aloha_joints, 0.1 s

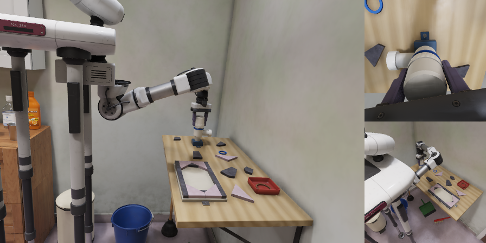R joints 22 113 -98 94 -67 81 156, 723 230 131, 0 0 -100, -100 -5 0, 58. Torso joints 662. Base. Camera 233 -1011 463, 29 93 -24, 96 -27 9
[0.379, 1.977, -1.718, 1.641, -1.174, 1.405, 2.716, 0.53, 0.662, 0.000, 0.000, 0.000]

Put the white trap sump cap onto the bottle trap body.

[0.374, 1.975, -1.721, 1.634, -1.165, 1.412, 2.729, 0.66, 0.662, 0.000, 0.000, 0.000]
